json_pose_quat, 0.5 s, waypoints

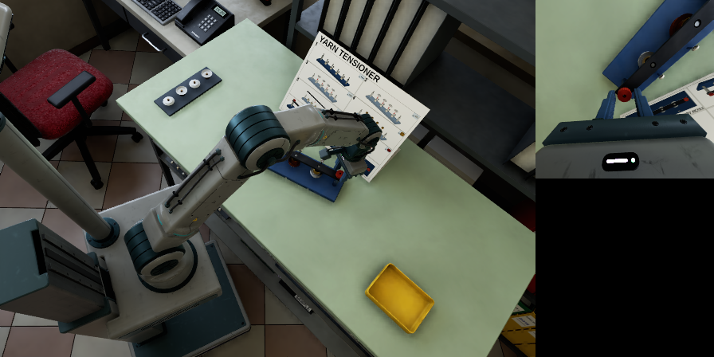R 626 37 100, 0 0 -100, 7 100 0, 33. Base. Camera 145 -299 1040, 25 38 -89, 90 -42 7
{"arm": {"position": [0.626, 0.037, 0.100], "rotation": [0.000, 0.037, 0.999, 0.000], "gripper": 0.033}, "base": [0.000, 0.000, 0.000]}

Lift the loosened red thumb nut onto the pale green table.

{"arm": {"rotation": [0.000, 0.562, 0.827, 0.000]}}
